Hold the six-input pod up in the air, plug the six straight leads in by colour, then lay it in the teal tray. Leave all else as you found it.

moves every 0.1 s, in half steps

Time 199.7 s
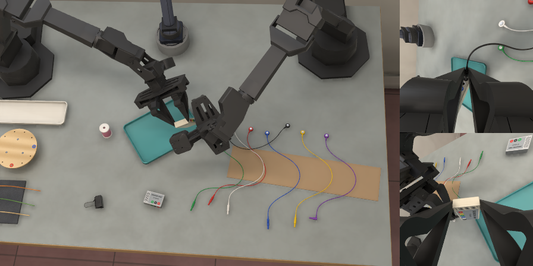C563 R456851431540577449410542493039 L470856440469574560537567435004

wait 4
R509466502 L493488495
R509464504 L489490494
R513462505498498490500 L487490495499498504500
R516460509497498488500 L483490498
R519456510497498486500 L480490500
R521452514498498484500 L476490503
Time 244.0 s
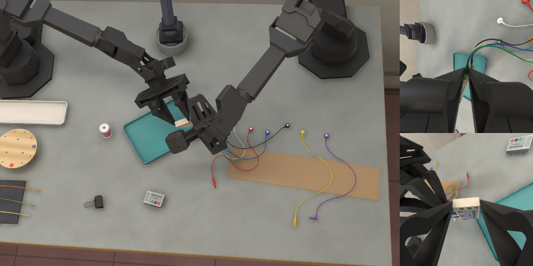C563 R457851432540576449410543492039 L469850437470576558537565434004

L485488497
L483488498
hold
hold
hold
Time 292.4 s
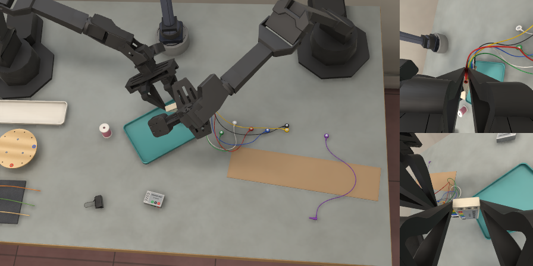C563 R450851443542576450410544492039 L464844447483574566535567434004

hold
hold
hold
L490490502
L484492503
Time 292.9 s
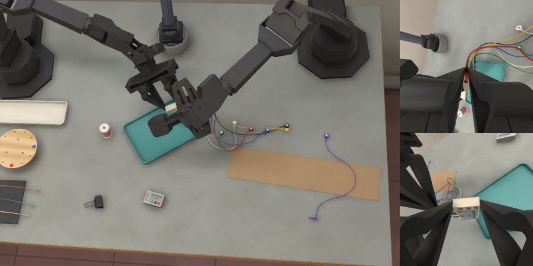C563 R450851443542576450410544492039 L463844447483574566535567434004

L482494502
L482496502
L486494501
L488492501
L487490499
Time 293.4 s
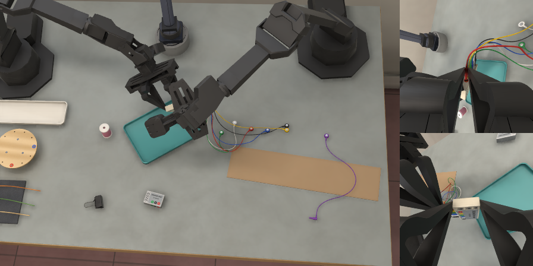C563 R450851443542576450410544492039 L462845448484574566535567434004

L487490499
L487490499
hold
L490488500
hold
hold
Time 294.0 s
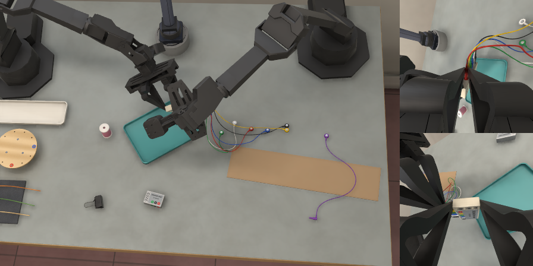C563 R450851443542576450410544492039 L461846447484574566535566434004

hold
hold
hold
hold
R506474499 L490490502
L486492503
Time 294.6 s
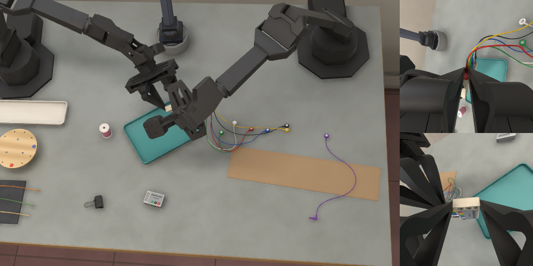C563 R450851443542576450410544492039 L461846447484574566535566434004

R508470500498500492500 L484492503499500504500
R511468504 L480492504
R515464505498498490500 L479494507499502506500
R518462508497496488500 L475494508
R523458511497496486500 L474496510
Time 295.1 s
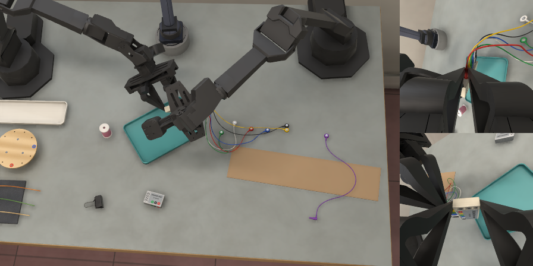C563 R450851443541576450410543493039 L459846447483574566535567434004

R525456513 L474496512
R526456515497494484500
hold
R520462508495496489500 L485486507
R513468505498498490500 L493476504497500507500
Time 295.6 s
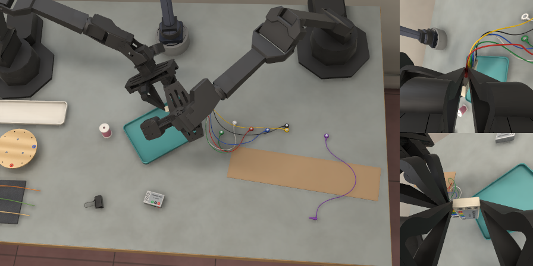C563 R450851443541576450410543492039 L459847447484574566535567434004

R509472504498500492500 L500464502493500508500
R505476503 L507454503492500508500
R504476501 L509452502
R502476500499500494500
L506452501
R500478498
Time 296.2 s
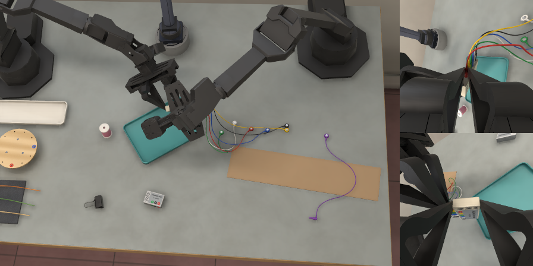C563 R450851443542576450411544492039 L459847447484574566535566434004

hold
hold
L506452499492500508511
hold
hold
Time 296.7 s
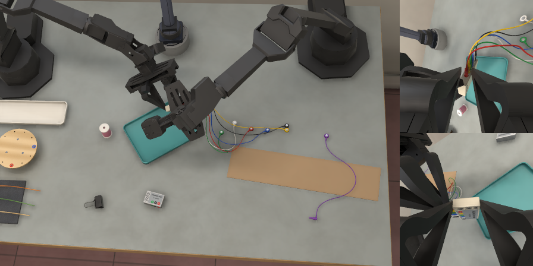C563 R450851443542576450411544492039 L459846447483574565535566434015

L504456501
L502464500495500507500
L499478496499500504500
L500476490501500504500
L500462482
L507438474495496505500
L519402465485490507500
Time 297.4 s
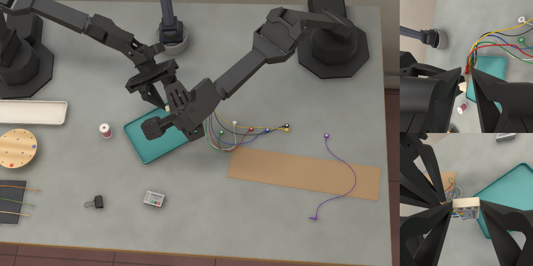C563 R450851443542576450411544492039 L460843445483574565536566434015

L534390458473478508500
L548398450464462506500
R501480494499502496500 L569410450452446506524
R499486488500504500500 L598434452444434504500
R495490477505508503500 L630458457433428503500
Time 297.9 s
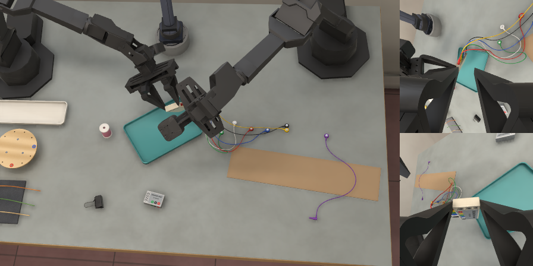C563 R450851443541576450410544493039 L469834436471585545553553434028

R490492465512516508500 L660478465425430502500
R480496457521522510500 L684496478418436502500
R469500452532528513500 L697514493418444500500
R461508453545530519500 L691524511422456499500
R459518462558530520500 L669530522430466497500
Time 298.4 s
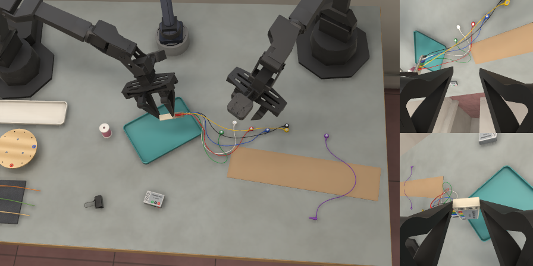C563 R445853437526587458407534511039 L502837431466593486580521444039

R462526476570524521500 L633528528444478498500
R467530491580516517500 L594522526459486499500
R474530502585506512500 L560512520471492500500
R482528510589498505500
R488524513588492499500
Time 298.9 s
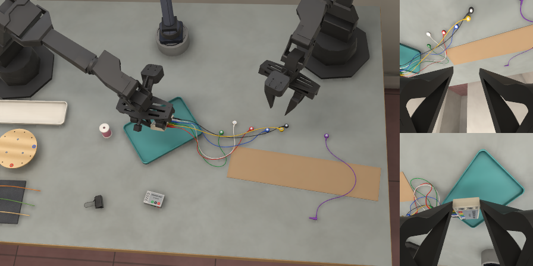C563 R438861435511599500405510531039 L519843436470587461586506449039

R492524512583486494500 L508488500
R494528510573486488500 L504486499495498503500
R497536507560486485500
R497544505544490486500
R495552505531494491500
